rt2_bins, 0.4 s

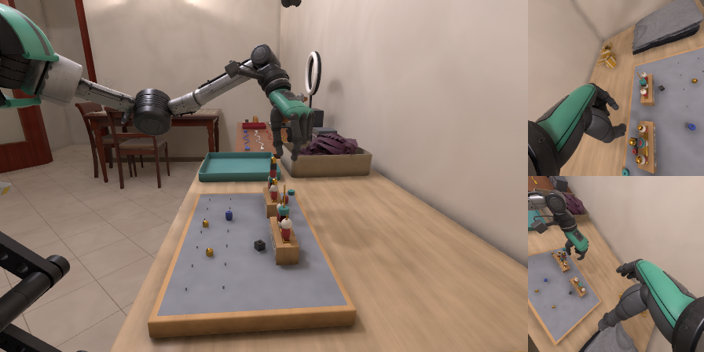R 552 4 426, 0 0 -100, 86 52 0, 96, tips 15 -12 123, 21 106 124, 4 106 125, -13 107 122, -28 104 102. L 620 217 180, -1 -5 -100, -59 80 -3, 19, tips 15 -23 124, 15 -71 126, 7 -43 74, -10 -40 66, -21 -39 59. Camera 576 -359 319, -1 95 -32, 100 1 1

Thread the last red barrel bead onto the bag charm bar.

0 128 128 128 128 128 128 0 128 128 128 128 128 128 128 128 128 128 128 128 128 128 128 131 167 110 134 125 74 204 128 128 128 128 128 128 128 128 128 128 128 128 128 128 128
